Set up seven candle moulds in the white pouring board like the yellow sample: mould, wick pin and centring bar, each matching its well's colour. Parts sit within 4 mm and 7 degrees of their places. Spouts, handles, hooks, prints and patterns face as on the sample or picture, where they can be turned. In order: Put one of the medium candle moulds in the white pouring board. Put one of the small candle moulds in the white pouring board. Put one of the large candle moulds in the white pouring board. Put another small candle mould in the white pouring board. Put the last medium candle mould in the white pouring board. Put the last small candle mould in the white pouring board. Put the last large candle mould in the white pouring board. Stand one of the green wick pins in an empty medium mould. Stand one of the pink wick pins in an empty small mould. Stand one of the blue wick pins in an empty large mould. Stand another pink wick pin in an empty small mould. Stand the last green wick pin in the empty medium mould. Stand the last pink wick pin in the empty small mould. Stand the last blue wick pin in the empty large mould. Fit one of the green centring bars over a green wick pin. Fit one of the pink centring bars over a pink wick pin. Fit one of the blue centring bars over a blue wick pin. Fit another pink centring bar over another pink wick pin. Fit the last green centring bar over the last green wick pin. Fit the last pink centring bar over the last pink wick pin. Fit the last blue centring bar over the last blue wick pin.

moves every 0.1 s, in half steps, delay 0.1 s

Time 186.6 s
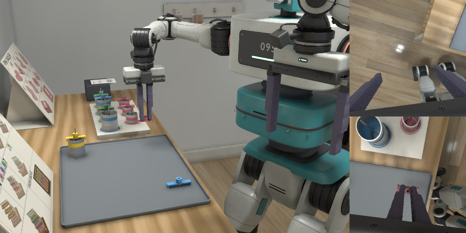C520 R472611557500600499596500527015e500547629 L560574419500600500435500576128e627531395

R459482601e570500536
R459484598e561498529
R459488596e548502521
R461492589
R471500566
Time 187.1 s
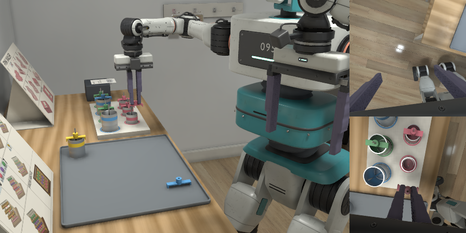C520 R461607584501600499596500527015e516547636 L560574419500600500435500576128e627531395

R482506543
R492506521
R497502505
hold
hold
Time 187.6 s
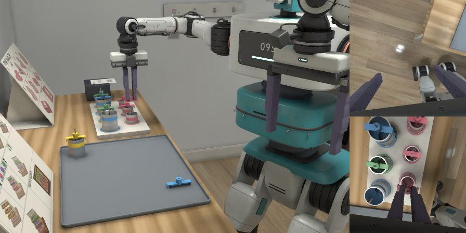C520 R458608592500600500596500527015e518546637 L560574419500600500435500576128e627531395

hold
R500512500
R499526499
R500530500
R500528500
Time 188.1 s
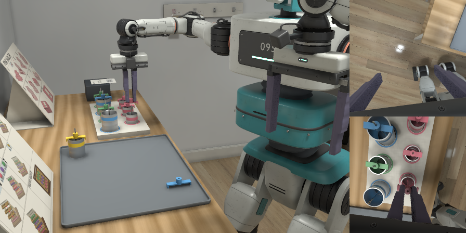C520 R458612592500600500596500527015e518546636 L560574419500600500435500576128e627531395

R500530500e501506501
R500532500
R500528500
R500522500500500500517
R500512500
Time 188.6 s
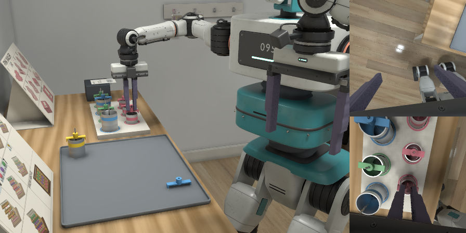C520 R458619592500600500596500527015e517546636 L560574419500600500435500576128e627531395

hold
hold
hold
hold
R499484499
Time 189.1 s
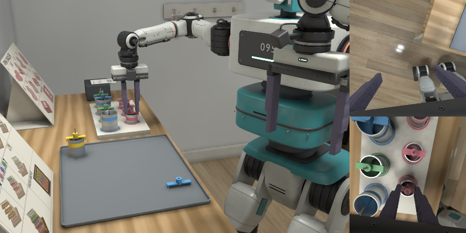C520 R458620592500600500596500527032e518546636 L560574419500600500435500576128e627531395

R502470493
R511470471
R523478445
R533488420e464508490
R538496404
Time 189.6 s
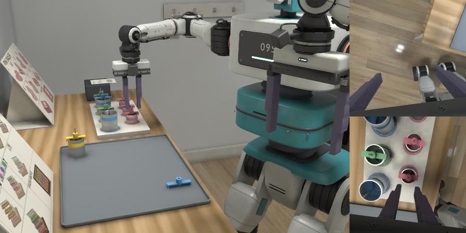C520 R462614581500600500596500527032e513547635 L560574419500600500435500576128e627531395

R539502397
R542506395
R542506395
R544508396
R542508395
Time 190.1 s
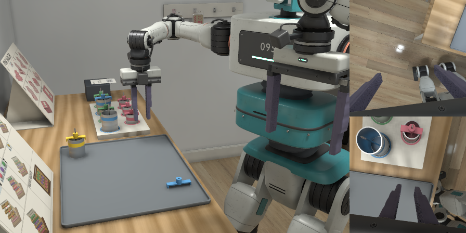C520 R473615552500600501596500528032e493547624 L560574419500600500435500576128e627531395

R541508396
R541508396
R541508396e422504395
R542508395e431500384
R542506395
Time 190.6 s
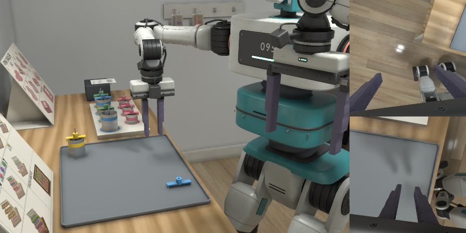C520 R484618523500600501596500527032e470548597 L560574419500600500435500576128e627531395

R542506395
R541508396
R541510396
R541510396
R541512402
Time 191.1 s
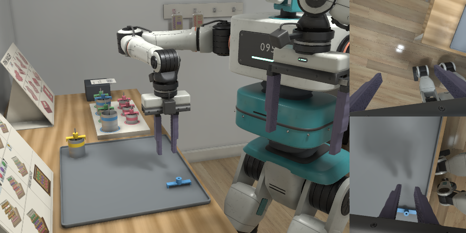C520 R495620495500600501596500527032e462551562 L560574419500600500435500576128e627531395

R537514410
R528516432
R516516458
R507512481
hold
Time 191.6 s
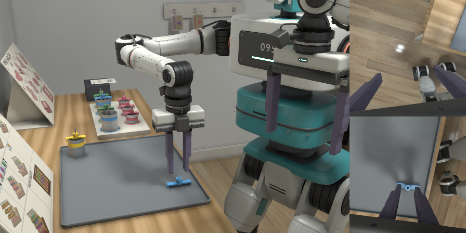C520 R501624479500600501596500527032e464554544 L560574419500600500435500576128e627531395

R500500500
hold
hold
hold
R501508501e500496500
R501518501
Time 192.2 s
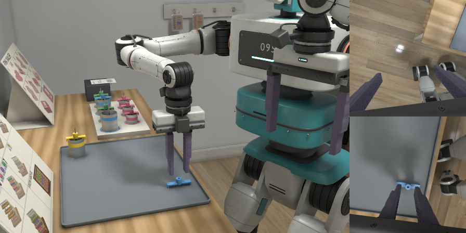C520 R501624479500600500596500527032e464554544 L560574419500600500435500576128e627531395

R500524503
R500528500
R500524500
R500516500
R500508500
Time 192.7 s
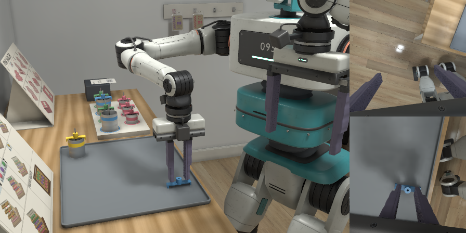C520 R501630479500600500596500527032e465556544 L560574419500600500435500576128e627531395

hold
R500500500
R500500500500500500476
hold
hold
hold
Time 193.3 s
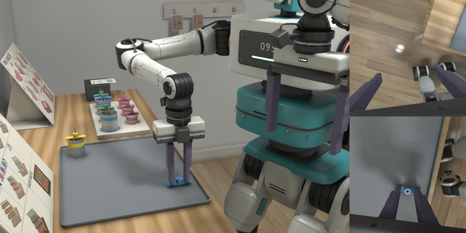C520 R501631479500600500596500527024e465557544 L560574419500600500435500576128e627531395

hold
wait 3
R499484501
R497466505
R485452522
R471448542
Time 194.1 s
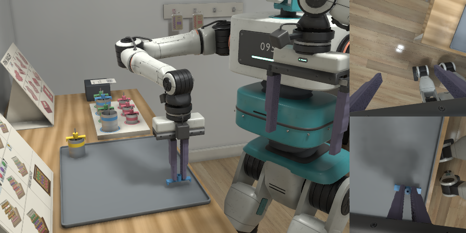C520 R501627480500600500596500527015e464555545 L560574418500600500435500576128e627531395

R457452563
R448460579
R443468586
R441474588
R440478589
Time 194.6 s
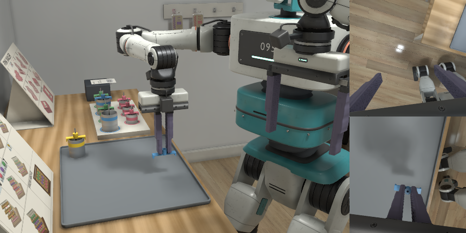C520 R488615500500600499596500527015e463549574 L560574419500600500435500576128e627531395

R440480589
R441480590
R441480590
R440480589
R440480589
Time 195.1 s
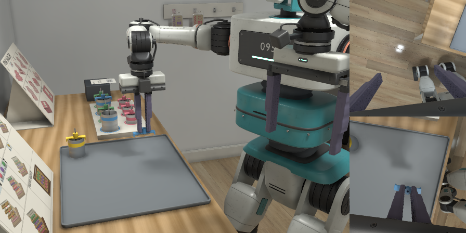C520 R473610522501600499596500528015e470547597 L560574419500600500435500576128e627531395

R441480588
R440482589
R440482589
R440482589
R440480589
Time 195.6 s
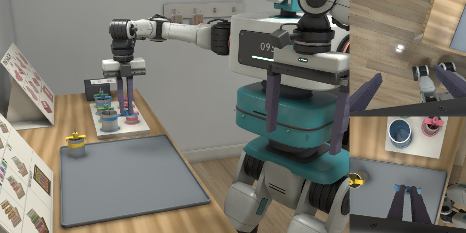C520 R457604546501600499596500527015e484546616 L560574419500600500435500576128e627531395

R441482588
R444488585e524504524
R448492577e518506517
R460498557e511504512
R475504538e507500507
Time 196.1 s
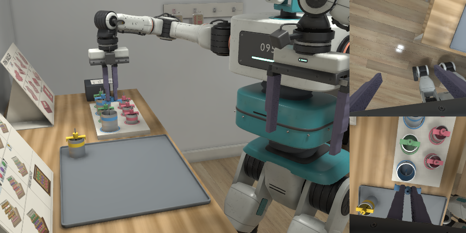C520 R441600572501600499596500527015e493547624 L560574419500600500435500576128e627531395

R488504516e501500504
R497502505e501502501
R500502500
hold
hold
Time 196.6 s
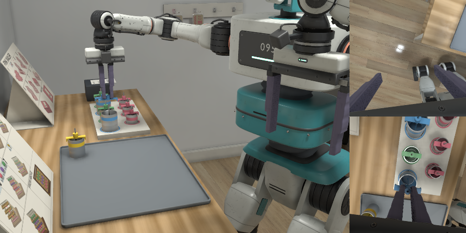C520 R439601575500600500596500527015e494547625 L560574419500600500435500576128e627531395

R500512500
R500526500
R500530500
R500528500
R500530500
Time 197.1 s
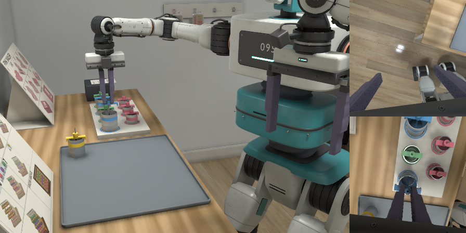C520 R439606575500600500596500527015e494547625 L560574419500600500435500576128e627531395

R500532500
R500530500
R500522500500500500517
R500512500
R500504500
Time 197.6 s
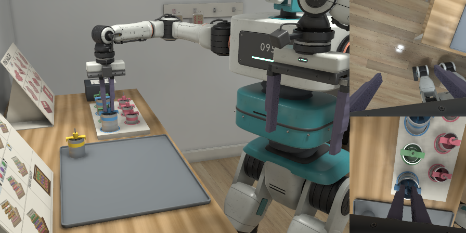C520 R439614575500600500596500527021e495547625 L560574419500600500435500576128e627531395

hold
hold
hold
R500484500
R500464500
R500440500
